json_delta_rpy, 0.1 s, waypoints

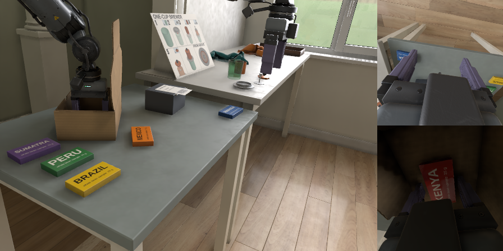R -177 12 18, 0 0 -100, 78 62 0, 73. L 279 240 222, 0 0 -100, 0 -100 0, 94. Base. Camera 453 -542 357, -43 81 -39, 87 50 8

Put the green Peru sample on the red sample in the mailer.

{"right": {"position": {"x": 1.3, "y": -1.4, "z": 63.9}, "rotation": {"roll": 0.1, "pitch": 0.1, "yaw": 0.0}}, "left": {"position": {"x": 0.0, "y": -0.6, "z": 0.7}}, "base": {"forward": 0.1, "left": -0.1, "turn_left": 0.0}}
